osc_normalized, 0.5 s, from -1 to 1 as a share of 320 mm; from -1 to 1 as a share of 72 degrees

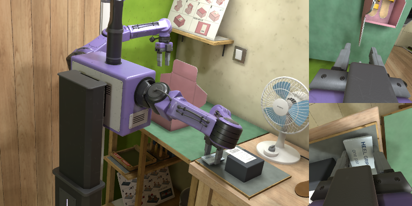R 349 -358 35, 0 0 -100, 27 96 0, 58. L 649 214 270, -5 -14 -99, -99 15 3, 47. Base. Camera -941 -1041 864, 72 58 -38, 66 -75 10

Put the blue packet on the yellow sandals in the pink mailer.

[-0.005, 0.024, 0.266, 0.000, 0.000, 0.000, -0.03, 0.000, 0.000, 0.000, 0.000, 0.000, 0.000, 0.00, 0.000, 0.000, 0.000]
